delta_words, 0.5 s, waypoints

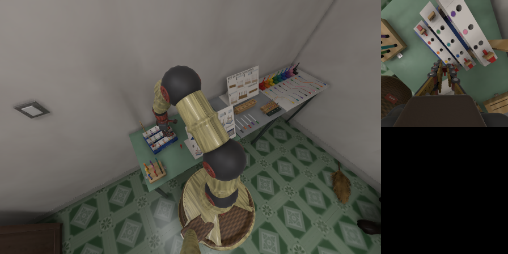R -177 825 507, 0 100 1, 0 -1 100, 11. Camera 969, 0 82 57, 100 0 0

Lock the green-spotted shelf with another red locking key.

R left 114 up 21 near 44 ccw 27 close 11
